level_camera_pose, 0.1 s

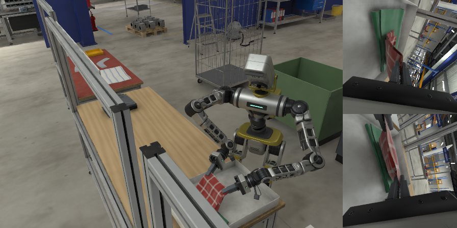R 141 1045 1092, -60 38 -70, -36 -91 -19, 4. L 207 1047 965, -92 38 -10, -36 -92 -18, 5. Base. Camera 1977, -3 51 86, 100 6 0
R535761523440538430464409481004 L552762491408538490464408482005 B500500500

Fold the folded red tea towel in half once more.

R537762524439538430464409481003 L554763492408538490464408482004
